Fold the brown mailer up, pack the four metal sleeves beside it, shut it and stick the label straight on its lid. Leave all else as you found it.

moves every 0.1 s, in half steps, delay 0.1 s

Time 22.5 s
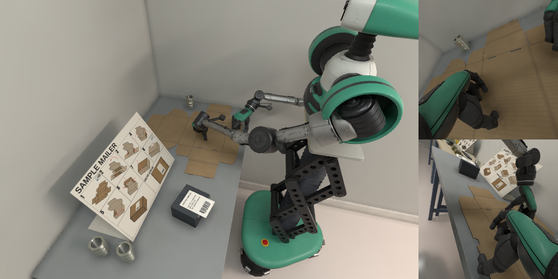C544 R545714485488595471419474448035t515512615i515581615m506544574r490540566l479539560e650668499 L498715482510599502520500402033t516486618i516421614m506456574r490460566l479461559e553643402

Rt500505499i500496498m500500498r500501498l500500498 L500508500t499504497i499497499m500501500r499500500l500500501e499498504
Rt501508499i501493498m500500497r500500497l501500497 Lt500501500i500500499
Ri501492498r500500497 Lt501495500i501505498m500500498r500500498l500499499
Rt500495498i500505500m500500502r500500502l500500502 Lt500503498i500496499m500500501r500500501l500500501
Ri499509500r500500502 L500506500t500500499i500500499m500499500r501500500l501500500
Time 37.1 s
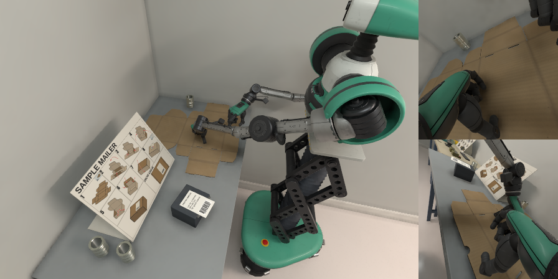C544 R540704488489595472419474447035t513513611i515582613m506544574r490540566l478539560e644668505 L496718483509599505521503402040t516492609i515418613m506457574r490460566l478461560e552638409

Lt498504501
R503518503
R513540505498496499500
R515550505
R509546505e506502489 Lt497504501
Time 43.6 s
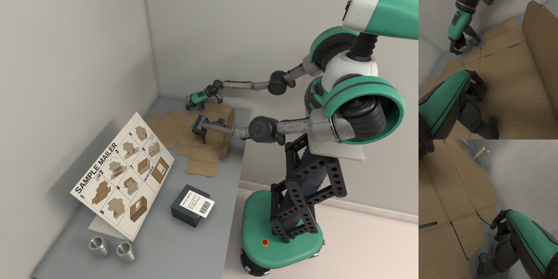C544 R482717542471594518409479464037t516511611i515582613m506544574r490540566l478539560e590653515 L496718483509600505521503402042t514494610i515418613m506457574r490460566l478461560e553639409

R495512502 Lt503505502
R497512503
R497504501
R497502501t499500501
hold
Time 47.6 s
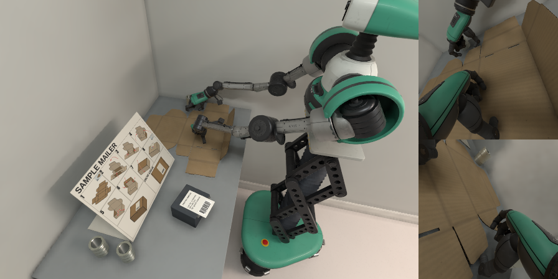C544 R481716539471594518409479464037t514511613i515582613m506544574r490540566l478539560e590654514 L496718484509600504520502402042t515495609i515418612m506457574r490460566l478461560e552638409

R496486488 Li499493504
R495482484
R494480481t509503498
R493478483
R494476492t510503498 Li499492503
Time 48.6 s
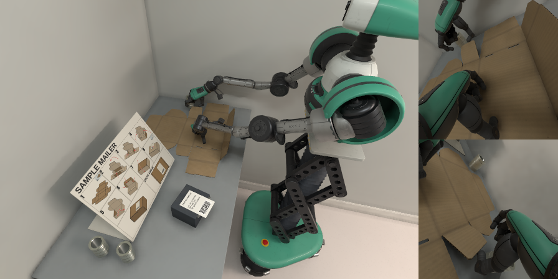C544 R481707538471594518409479464035t521513611i515582613m506544574r490540566l478539560e593655515 L496718483509600504520502402042t515494610i515418613m506457574r490460566l478461560e552638409

R496502501t500499500
Rt499499501
R496500501t498499501
Rt496499501
Rt496500500
Rt496500500
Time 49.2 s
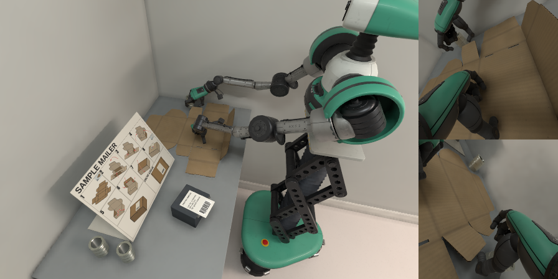C544 R481706538471594518409479464036t518512612i515582613m506544574r490540566l478539560e593655515 L496718483509600504520502402042t515494610i515418613m506457574r490460566l478461560e552638409

hold
R497506503
R498522512
R499542521501498498500
R498546518
R497542509
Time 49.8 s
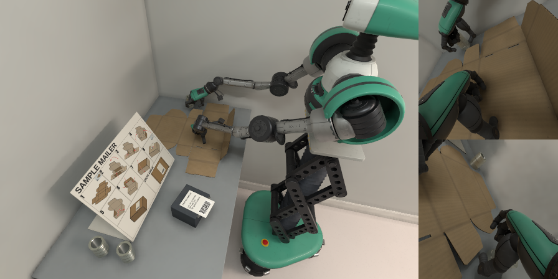C544 R481710540472594518409480464036t515512612i515582613m506544574r490540566l478539560e592654516 L496718483509600504520502402042t515494610i515418613m506457574r490460566l478461560e552638409

R496530501
R496520492
R493510489
R493504489500500500500 Li500492503
R494494492
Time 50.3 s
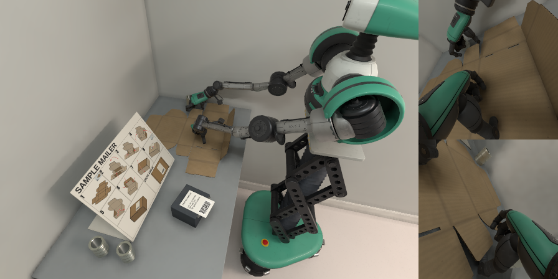C544 R481717539472594518409480463037t515511612i515582613m506544574r490540566l478539560e590654514 L496718483509600504520502402042t515494610i515418613m506457574r490460566l478461560e552638409

R497484490
R496476488
R493470485
R491468478
R491466471t500501500
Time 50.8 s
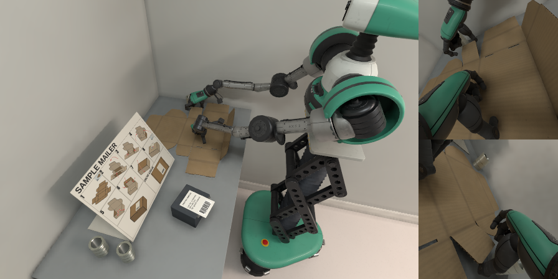C544 R480711535471594518409480463037t515511612i515582613m506544574r490540566l478539560e593655514 L496718483509600504520502402042t515494610i515418613m506457574r490460566l478461560e552638409

R488472460
R487480451 Li499492503
R487490447
R487498445e501506485
R487508445e499504489
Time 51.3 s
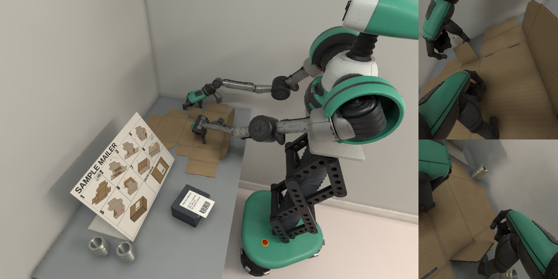C544 R478704523471594518409480463036t514512612i515582613m506544574r490540566l478539560e594658510 L496718483509600504520502402042t515494610i515418613m506457574r490460566l478461560e552638409

R488516449t501501499e497502490 Li499493503
R488524456500500500500e496500494
R490530463e494496498
R491534470t501500500e495496502
R493534477e494496498
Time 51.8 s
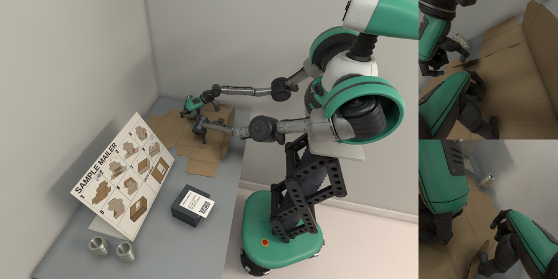C544 R476708511471594518409480463036t515512611i515582613m506544574r490540566l478539560e593658508 L496718483509600504520502402042t515494610i515418613m506457574r490460566l478461560e552638409

R494532485t502500500e495498496
R493528489e494498498
R494522494e496498499
R496512499t500499501
R496496505
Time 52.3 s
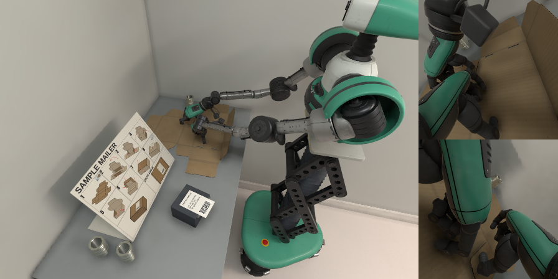C544 R475715506471594518409480463036t516512611i515582613m506544574r490540566l478539560e591657508 L496718483509600504520502402042t515494610i515418613m506457574r490460566l478461560e552638409

R498482512
R499468521
R502462532
R502464543
R503470547
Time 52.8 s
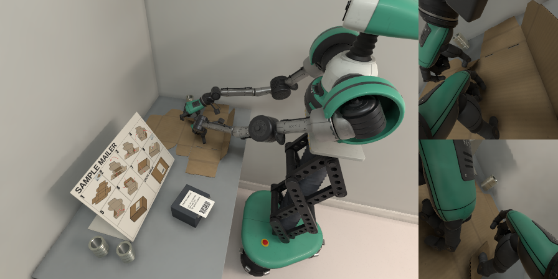C544 R476708510471594518409479463036t516512612i515582613m506544574r490540566l478539560e593657511 L496718483509600504520502402042t515494610i515418613m506457574r490460566l478461560e552638409

R505478554t499500500
R505484561
R502492545
hold
R496504505
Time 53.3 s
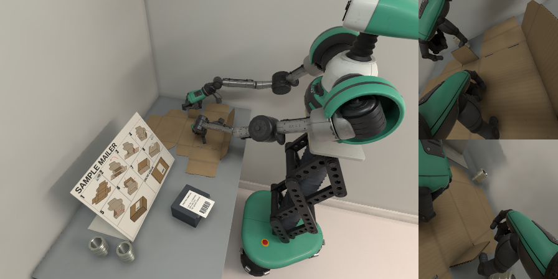C544 R478702523471594518409479463036t515512612i515582613m506544574r490540566l478539560e595655518 L496718483509600504520502402042t515494610i515418613m506457574r490460566l478461560e552638409

hold
hold
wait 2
R496506501
hold
hold
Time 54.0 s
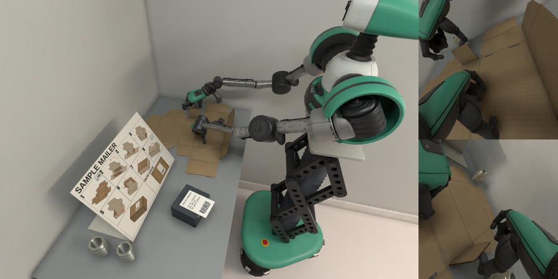C544 R478702523471594518409479463036t515512612i515582613m506544574r490540566l478539560e595655519 L496718483509600504520502402042t515494610i515418613m506457574r490460566l478461560e552638409

hold
hold
R495502502e498512476
Re495518458
R496504501e495518454
R496504501e492514455
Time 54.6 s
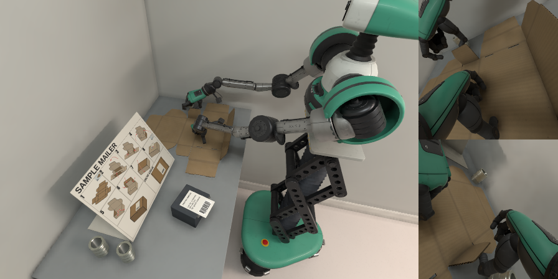C544 R478702523471594518409479463036t515512612i515582613m506544574r490540566l478539560e594657512 L496718483509600504520502402042t515494610i515418613m506457574r490460566l478461560e552638409

Re492510461
hold
hold
hold
R499494504 L509522486492498504500
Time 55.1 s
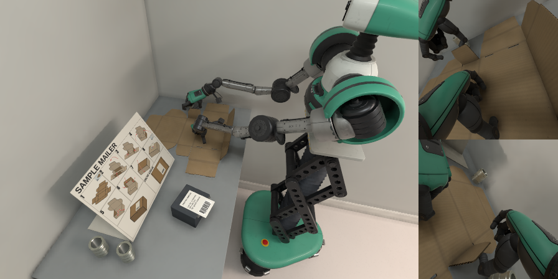C544 R478702523471594518409480463036t515512612i515582613m506544574r490540566l478539560e593659507 L496718483509600504520502402042t515494610i515418613m506457574r490460566l478461560e552638409

R502484505e511502517 L513506487490498509500e501544429
R507480504e513500524 L514492490491498514500e496530431
R519484494498492495500e518500523 L512474496493498514500t499496501i500498502
R537490483496482492500 L510456497495496515500t498491501i501502500
R551496475495474490500 L512446489497494509500t498491500i501506498
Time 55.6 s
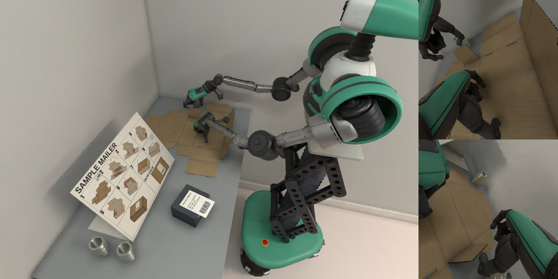C544 R482698522473595516411482458036t515512612i515582613m506544574r490540566l478539560e597659512 L497712481496600499523500403045t516494612i514412616m506457574r490460566l478461560e551645392

R557498469492468487500 L517446481501492504500i501506497
R560498466493464485500 L531450466506490502500
R562500466493462483500 L545454450509488499500e524528411
R562502466495462484500 L555460438511486499500
R566508468497464484500 L561468434513484500500
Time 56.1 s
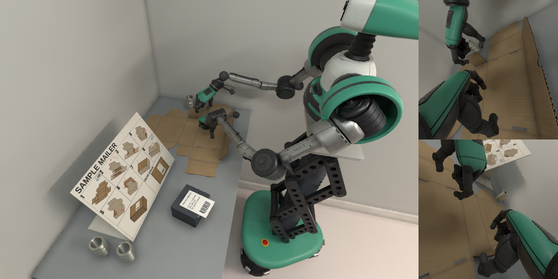C544 R497698513481598504425489435036t515512612i515582613m506544574r490540566l478539560e603660516 L505700473493600503531505405036t515488612i515418613m506457574r490460566l478461560e553649376

R567526470501466484500 L561480434513480500500
R566548474506468481500 L559492440513478500500
R548564483506478483500 L553500444514476503500
R522564493503488491500 L550504447514474503500
R506562496 L547510450513474505500
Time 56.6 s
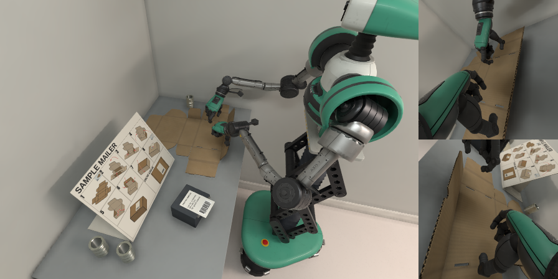C544 R512708507494600504443500418036t515512612i515582613m506544574r490540566l478539560e608660519 L520696456489598514549518415036t515488612i515418613m506457574r490460566l478461560e567655352

R501558498 L543514455511472504500
R502540501 L531512471508480503500
R502516501 L513506487504490501500
R500504500
hold
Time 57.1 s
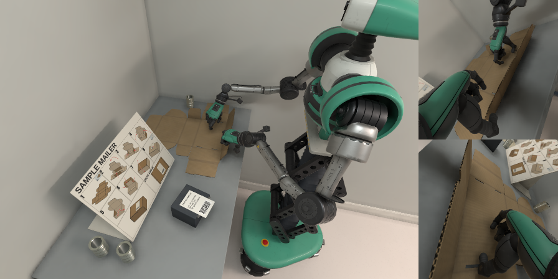C544 R513718506495600504444501417036t515512612i515582612m506544574r490540566l478539560e607661517 L527698449484597520562525426036t515488612i515418613m506457574r490460566l478461560e583658343

hold
Ri500500501
R499504502
R499508502
R499514502 L500500500
R501520503
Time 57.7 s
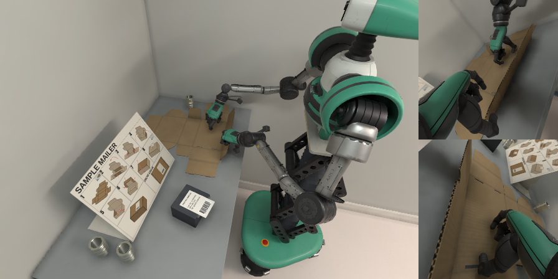C544 R512719506494600504444500417036t515511612i515581612m506544574r490540566l478539560e607661517 L527698449484597519562525426036t515488612i515418613m506457574r490460566l478461560e583658343

R501526503i499501502
R502530501t501501500
R501532503
hold
Rt501501501i499502503
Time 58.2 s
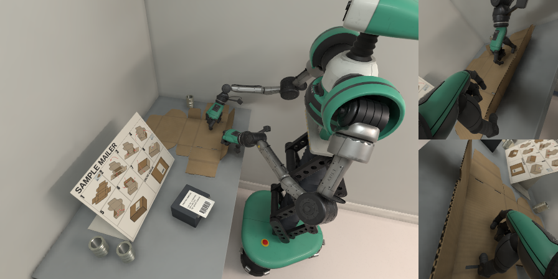C544 R512719506493600504444499417036t515511611i515581611m506544574r490540566l478539560e607661517 L528698448484597520562525426036t515488612i515418613m506457574r490460566l478461560e583658343

R501530503
hold
R501532503t501501502 L494504504
R501534503i499503504 L496512507499502502500
L494522511
Ri499504504 L489538509
Rt502502502i499505504 L480546508
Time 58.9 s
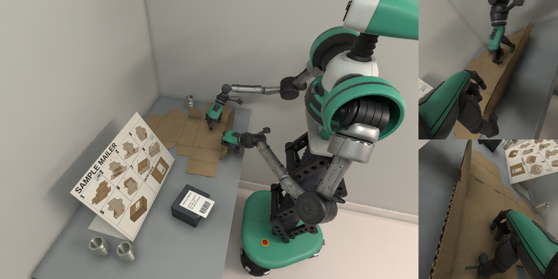C544 R512719506493600504444499417036t515511611i515580612m506544574r490540566l478539560e607661517 L528701449483597520561526425036t515488612i515418613m506457574r490460566l478461560e583659344

L471538505
R503536503i499506504 L463518504
Ri498506504 L456500504
Rt502503502i498507504 L456490504499504497500
L455484508497506497500
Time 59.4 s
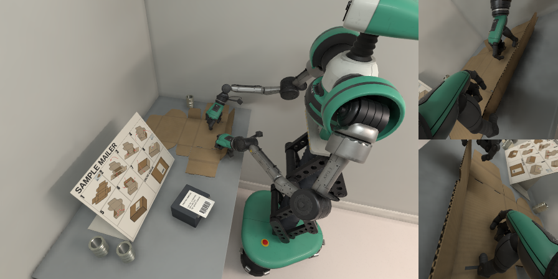C544 R512719506493600504444499417036t515511611i515580612m506544574r490540566l478539560e607661517 L519706450484597519561525425036t515488612i515418613m506457574r490460566l478461560e578659347

Ri498508504 L453484514497510497500
L456486525495516496500
Rt502503502i498508504 L458486536493524496500
Ri498509504 L467486548490528492500
Rt502504502 L477486554490530492500t500499500
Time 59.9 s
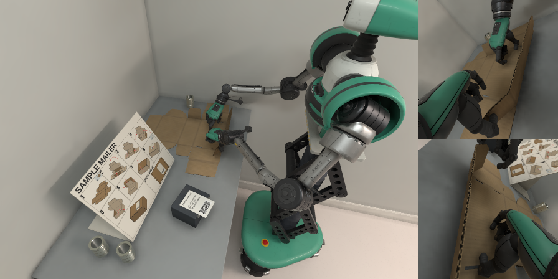C544 R512719506493600504444499417036t515511612i515580612m506544574r490540566l478539560e607661517 L510702456489598517550520415037t515489612i515418613m506457574r490460566l478461560e567654351

L493486557491528495500t500498500
Ri498510504 L506490555495526496500
L516496552499526497500t500498499
Rt503504501 L521500550501524498500
Ri498510503 L525502544498522499500
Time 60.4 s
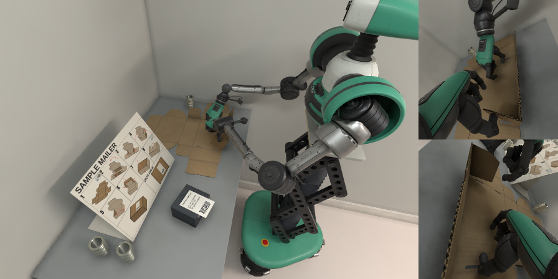C544 R512719506493600504444499417035t515512612i515581613m506544574r490540566l478539560e607661517 L513699470495599513527514405036t515488612i515418613m506457574r490460566l478461560e555649364

L527506539498520499500
Ri498511503 L529510533501518498500
L528514524501516498500e498500512
L524516517500512500500e499500508
L521514513500508500500t501500500
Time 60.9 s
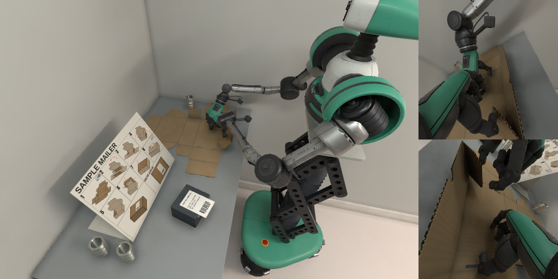C544 R512719506493600503445499417035t515513611i515582612m506544574r490540566l478539560e607661517 L523701478498599513509514401035t515487611i515418613m506457574r490460566l478461560e554649370

L516512510
Rt502503501i497510504 L510510508
L502508505t501501500
Rt503502501
hold
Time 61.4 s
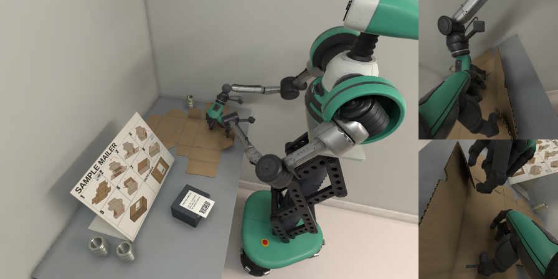C544 R513719506492600503445498417035t515513611i515582612m506544574r490540566l478539560e607661517 L526702480498599514508514401036t515488611i515418613m506457574r490460566l478461560e555650371

Rt503502500 Lt501500501
hold
hold
Ri497511504 L490504503
L486506504
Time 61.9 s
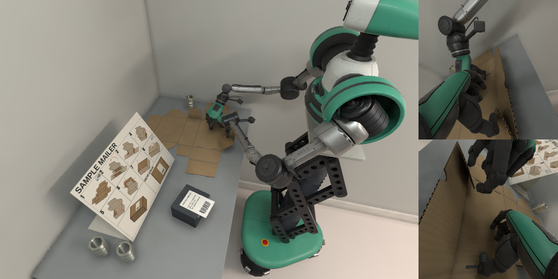C544 R512719506492600503445498417035t515513611i515581612m506544574r490540566l478539560e607661517 L526702480498599514508514401036t516488612i515418613m506457574r490460566l478461560e555650371

Ri497512504
Lt499500500
hold
hold
Rt502501501
